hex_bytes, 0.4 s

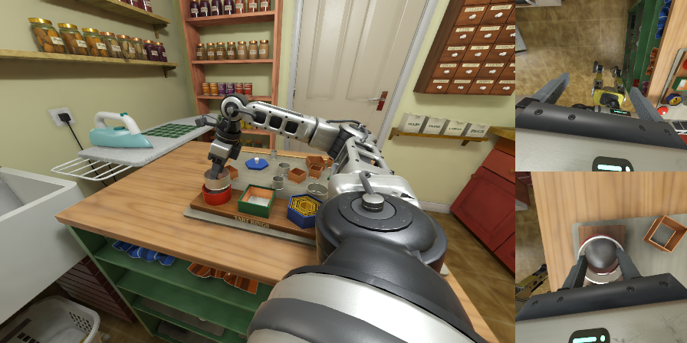R -126 267 454, -34 94 4, 12 0 99, 53. L -367 -70 -70, 0 100 0, 51 0 86, 110. Base. Head -59 30. Camera 385, 0 49 87, 100 0 0

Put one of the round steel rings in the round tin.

7E57D18DD800800800822800800800800800800000800800800800800
